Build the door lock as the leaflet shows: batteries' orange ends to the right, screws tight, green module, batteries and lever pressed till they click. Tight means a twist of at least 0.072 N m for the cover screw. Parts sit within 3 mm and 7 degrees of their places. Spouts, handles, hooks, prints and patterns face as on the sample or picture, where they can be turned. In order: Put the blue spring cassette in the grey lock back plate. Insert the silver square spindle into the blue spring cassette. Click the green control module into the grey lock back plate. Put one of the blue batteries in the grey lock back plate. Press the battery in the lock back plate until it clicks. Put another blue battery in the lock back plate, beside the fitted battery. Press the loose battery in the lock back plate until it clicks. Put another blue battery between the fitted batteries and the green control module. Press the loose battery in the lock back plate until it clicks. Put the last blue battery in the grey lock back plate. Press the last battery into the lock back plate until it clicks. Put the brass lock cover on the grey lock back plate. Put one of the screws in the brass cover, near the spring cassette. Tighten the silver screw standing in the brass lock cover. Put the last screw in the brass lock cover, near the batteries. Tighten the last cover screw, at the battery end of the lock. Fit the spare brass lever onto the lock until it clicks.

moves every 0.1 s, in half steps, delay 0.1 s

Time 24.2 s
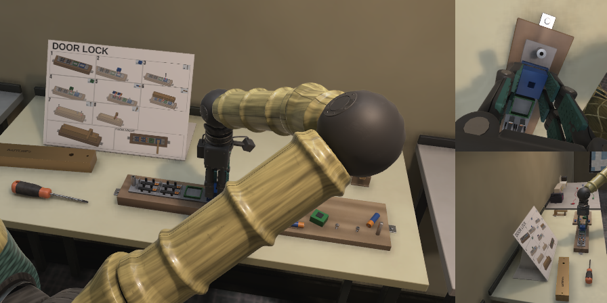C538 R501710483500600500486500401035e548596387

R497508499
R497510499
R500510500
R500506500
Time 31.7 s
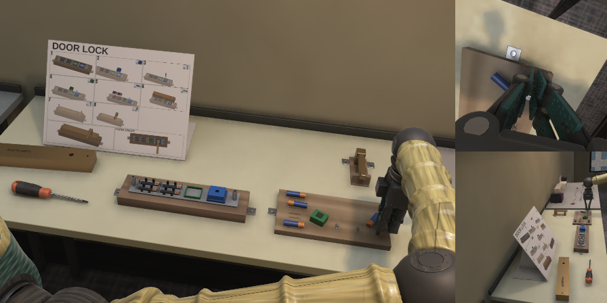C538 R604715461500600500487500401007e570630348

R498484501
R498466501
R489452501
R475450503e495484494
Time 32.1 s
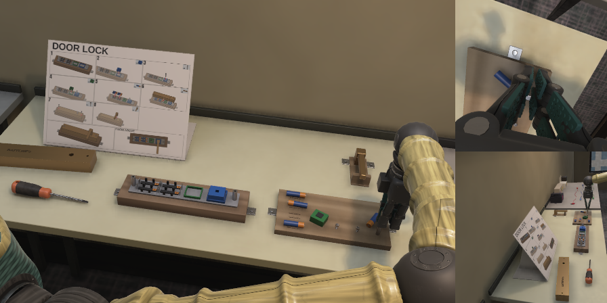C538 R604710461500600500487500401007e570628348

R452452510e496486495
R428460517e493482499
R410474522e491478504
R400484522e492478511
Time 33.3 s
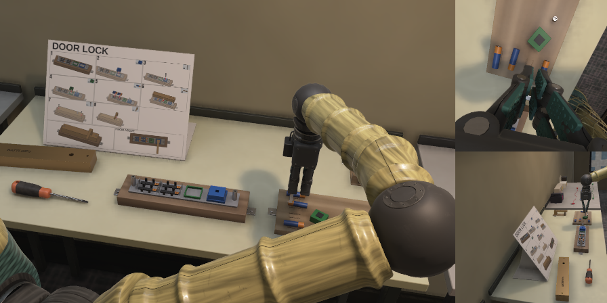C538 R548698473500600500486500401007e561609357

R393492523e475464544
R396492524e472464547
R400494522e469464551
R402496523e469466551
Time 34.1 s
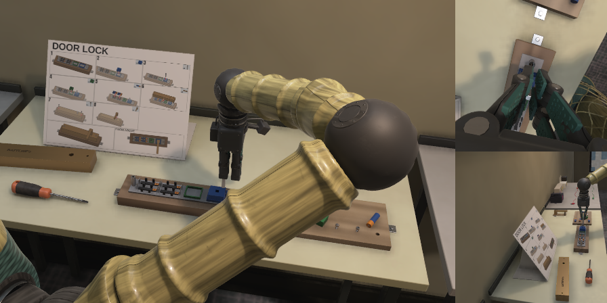C538 R508696482500600499486499401007e549594378

R486512503e499502512
R495510503
hold
hold
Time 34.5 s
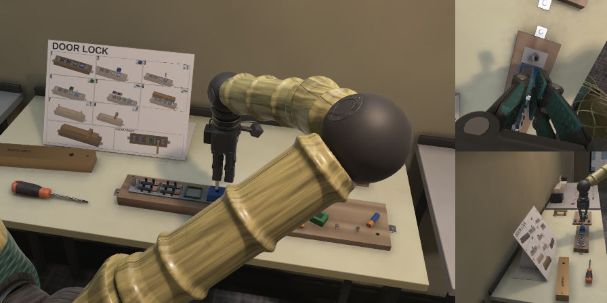C538 R505699483500600499486499401007e547593381

hold
hold
hold
R500500500
hold
R499500498
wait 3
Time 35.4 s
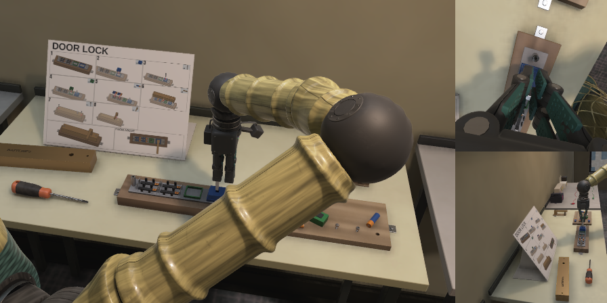C538 R505699483499600500486499401007e548593381

R500502500
R500506500500502500500
R500510500
R498510501
R498510501
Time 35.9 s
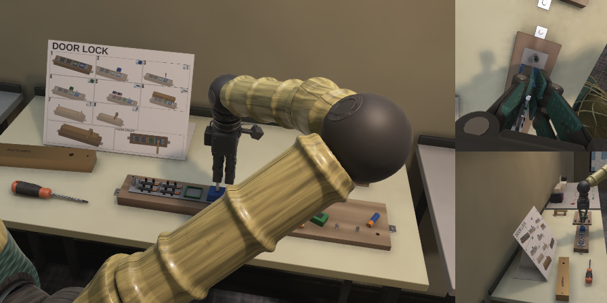C538 R505700483499600500485499401007e548593381

R500510500
R500510500
R498510501
R498510501
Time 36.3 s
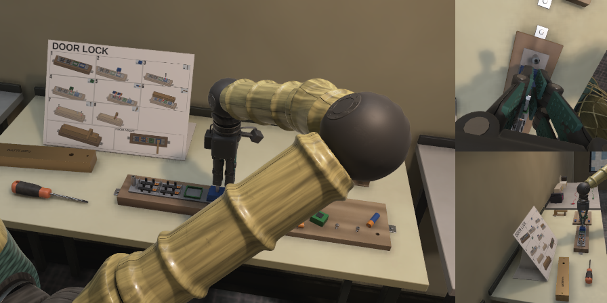C538 R505703483499600499485499401007e548594382

R500510500e504508503
R499510498e505508502
R499510498e502504504
R498508501e500502504
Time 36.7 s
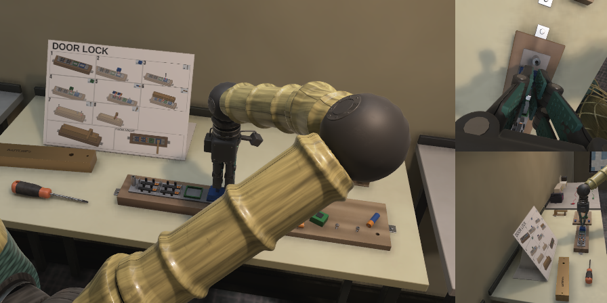C538 R505705483499600500485499401007e548595383

R498498501
hold
R500500500
hold
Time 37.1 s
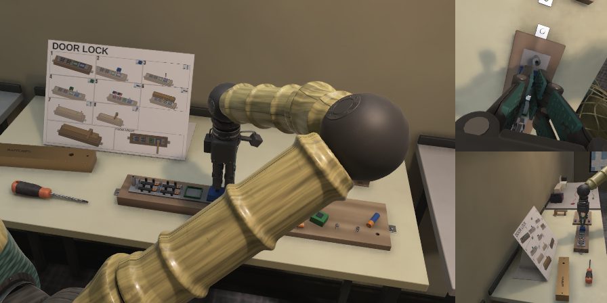C538 R505706483499600500485499401007e548595383

hold
hold
R498498501500500500515
hold
R500500500
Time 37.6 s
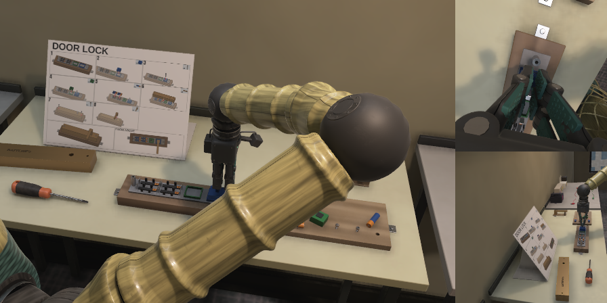C538 R505706483499600500485499401013e548595383

hold
hold
hold
hold
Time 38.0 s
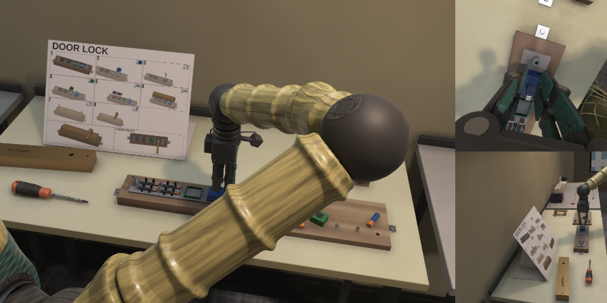C538 R505706483499600500485499401022e548595383

hold
hold
hold
hold
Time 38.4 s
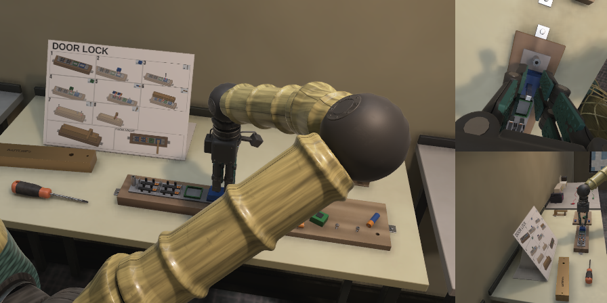C538 R505706483499600500485499401022e548595383

hold
hold
hold
hold
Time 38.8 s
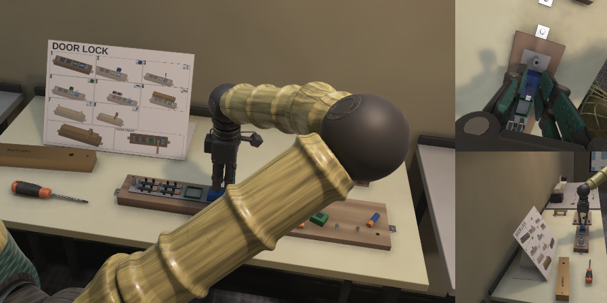C538 R505706483499600500485499401022e548595383

hold
hold
hold
R497484499
R499470498
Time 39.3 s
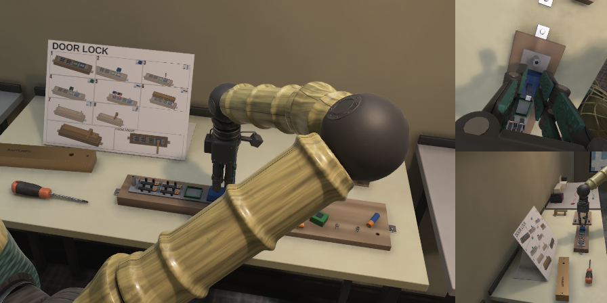C538 R505706483499600500485499401022e548595383

R504462498
R513464498500504500526
R535476494500508500500e511504472
R556490488499512498500e521516465
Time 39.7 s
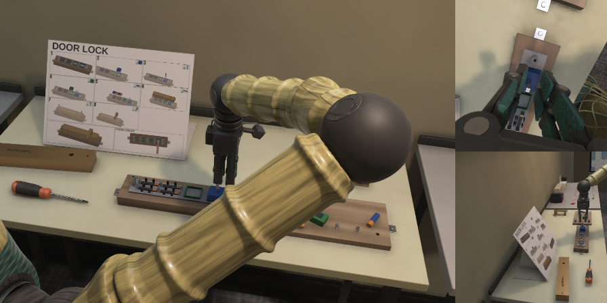C538 R507698482499600500484500401022e547593380

R577504485500516500500e525522461
R590516483500520500500e526526458
R595520480499522498500e527528460
R597522479499522498500e525528461
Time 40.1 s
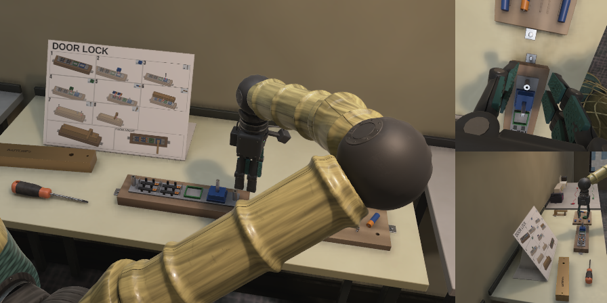C538 R523699479499600500472500404048e553597371

R595522480501520497500e523528464
R596522482501520497500e520528468
R593522481499520498500e518526473
R589522481499520498500e517526476
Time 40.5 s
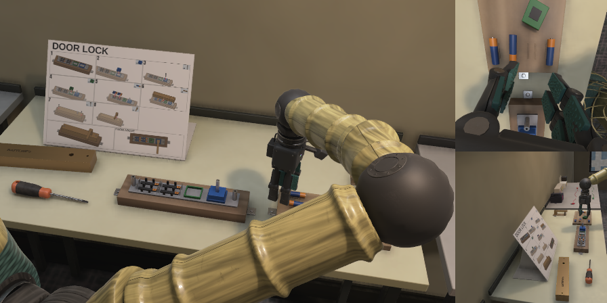C538 R544704475500600500457500410048e558604363

R575518485501518497500e513520480
R557514490501514497500e509516487
R539512492499508498500
R526508494499506498500
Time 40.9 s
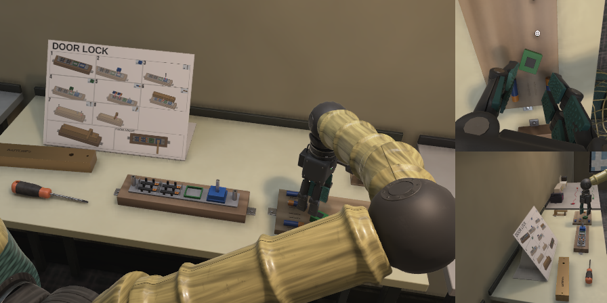C538 R561708472500600500445500416048e562610358

R514508497
R508506498500502500500
R502504499
R500500500
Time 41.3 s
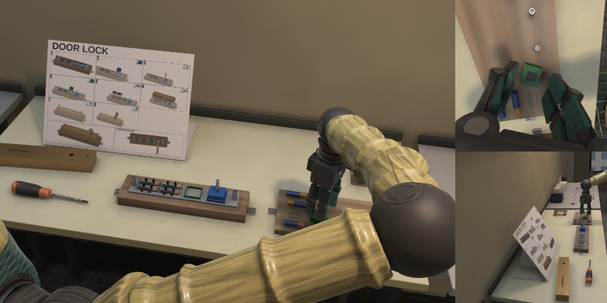C538 R565710471500600500443500418048e562611358

hold
hold
hold
hold
R497512499502498499500
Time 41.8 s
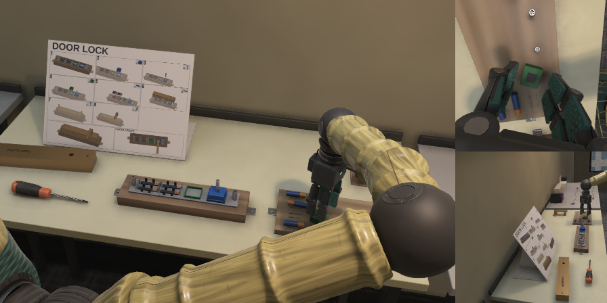C538 R565710471500600500443500418048e562611358

R497522499502496499500
R500524500e506512504
R498522501e506512504
R498518501
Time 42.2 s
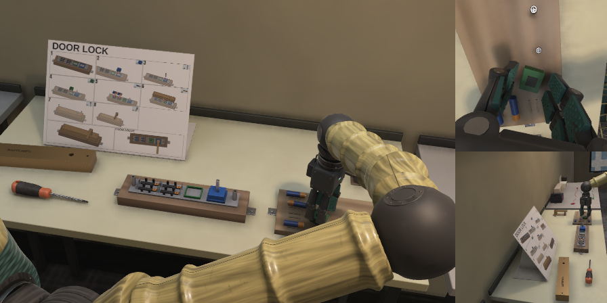C538 R565715471500600500444500417048e563612358

R497510499
R497504499
hold
hold
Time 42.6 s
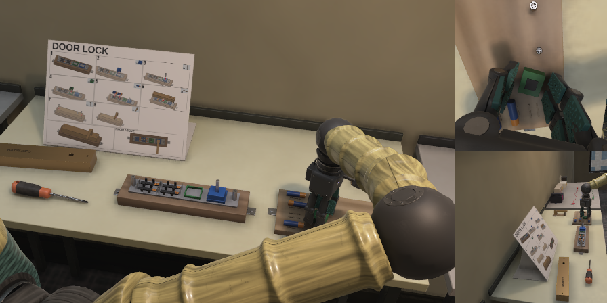C538 R565717471500600500444501417048e563613359

R500498500500500500460
R500498500500500500460
R498498501500500500460
R498498501500500500469
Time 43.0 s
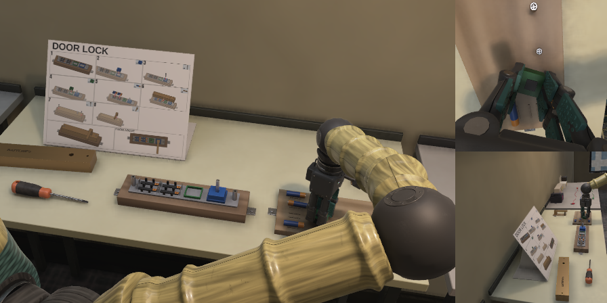C538 R565717471500600500444501417031e563613359

hold
hold
R496484500
R487468502500498500500
R467456505500494500500e490482498
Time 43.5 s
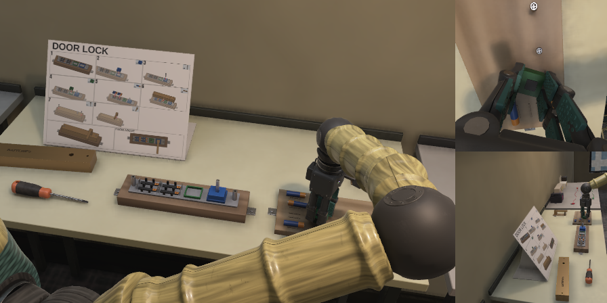C538 R565716471500600501444500417031e563613359

R443452510499492498500e488476503
R423454515499488498500e483470515
R410458517498486501500e479466521
R404464518499486503500e478466524
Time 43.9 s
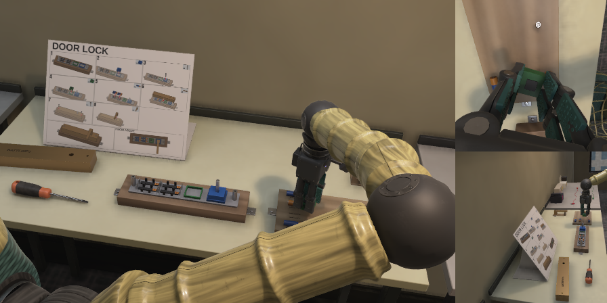C538 R554706473501600500450501413031e560607360

R402464519501484502500e477466525
R401464517501484502500e476466528
R401464517500484500500e473466531
R402466519500484500500e472466534
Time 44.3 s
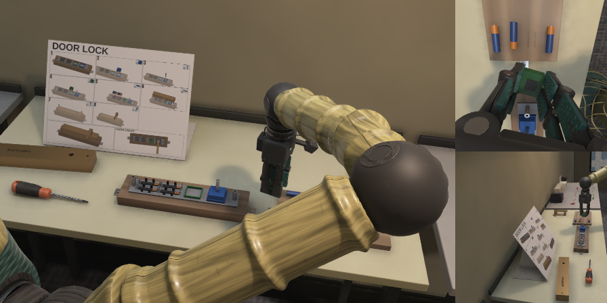C538 R533698477501600500460501408031e555599366

R402470519499484503500e471470536
R405476520499486503500e470470539
R407484519501486502500e469472542
R409494518501484502500e471476545
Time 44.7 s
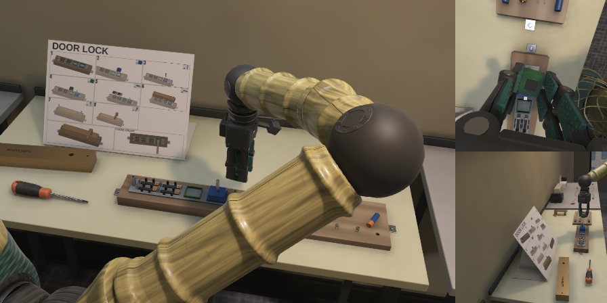C538 R512692481501600500471500404031e547591374

R412506516501486502500e471482550
R425526515501488502500e476492552
R437544513501490502500e481500552
R458552510501494502500e487506546
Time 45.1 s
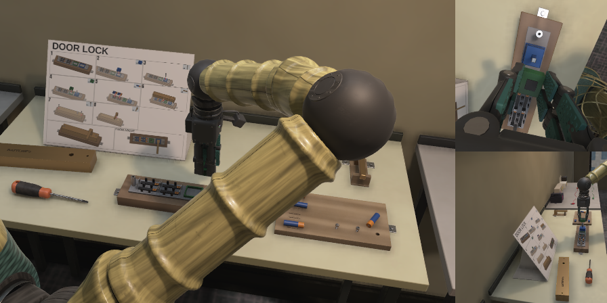C538 R493693484501600500481500402031e541587385

R476556505500496500500e494512538
R487546502
R496534502
R498522501
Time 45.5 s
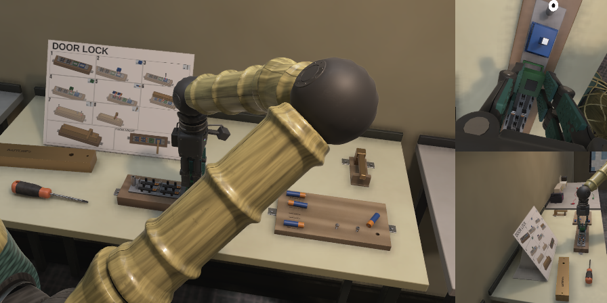C538 R486705485501600500485500401031e538588394

R497516499
hold
R500500500
hold
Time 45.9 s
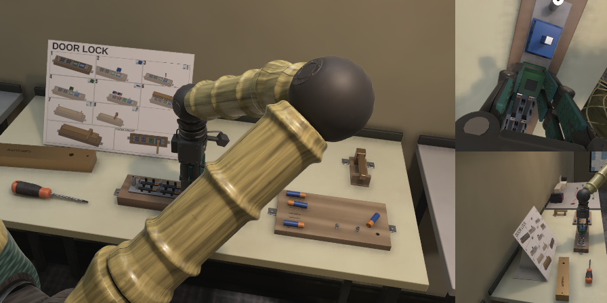C538 R486708485500600500485500401031e538589396

hold
R500506500500498500500
R500514500
R500516500
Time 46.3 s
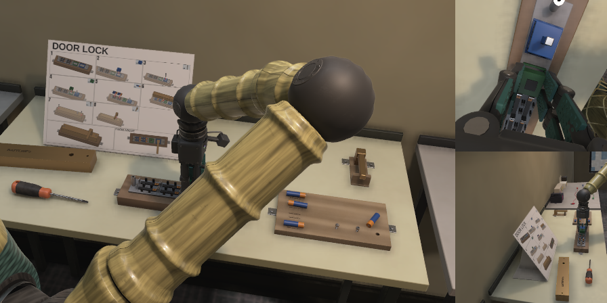C538 R486709485500600500486500401031e538589396

R500516500
R500520500e507512510
R500526500
R500530500
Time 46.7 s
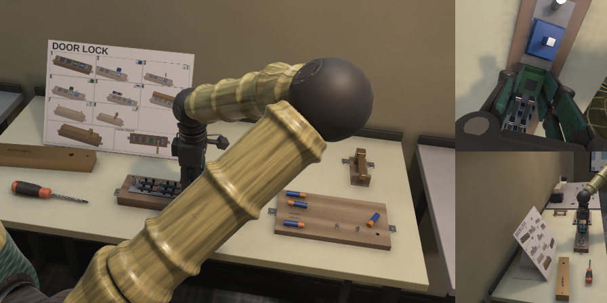C538 R486711485501600501486501401031e538590397

R500532500
R500532500
hold
hold
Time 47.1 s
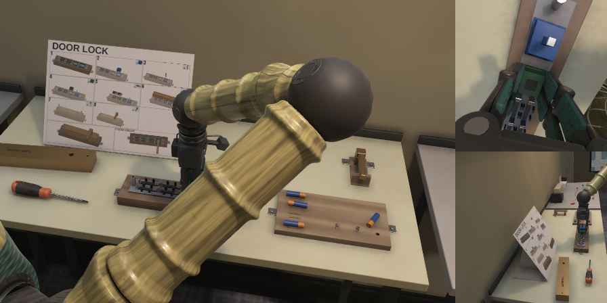C538 R486711485501600501486501401031e538590398

hold
R500534500
R500538500
R500540500
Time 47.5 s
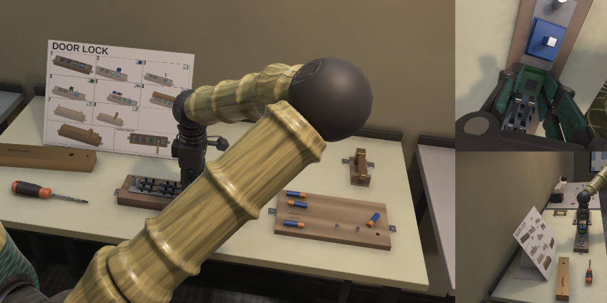C538 R486712485501600501486501401031e538590398

R500544500
hold
hold
R500534500
R500524500
